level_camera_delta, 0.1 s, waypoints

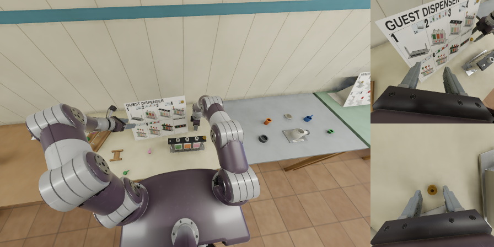R 87 840 552, 0 100 0, -9 0 -100, 52. L -349 642 442, 39 74 55, 82 0 -58, 56. Base. Camera 1716, 0 82 57, 100 0 0

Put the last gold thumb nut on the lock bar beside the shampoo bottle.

R500522500500500501500 L499500499 B500499500
